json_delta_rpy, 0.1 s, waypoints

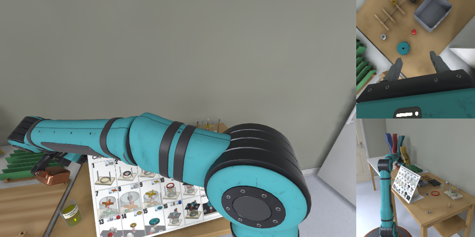R 384 639 956, 47 -17 -86, -34 -94 0, 72. Base. Camera -66 252 1393, 88 6 -47, 7 -100 -1

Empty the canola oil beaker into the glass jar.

{"arm": {"position": {"x": -112.3, "y": 13.9, "z": -22.7}, "rotation": {"roll": 0.5, "pitch": 0.2, "yaw": 19.3}}, "base": {"forward": 0.1, "left": -0.5, "turn_left": 0.0}}
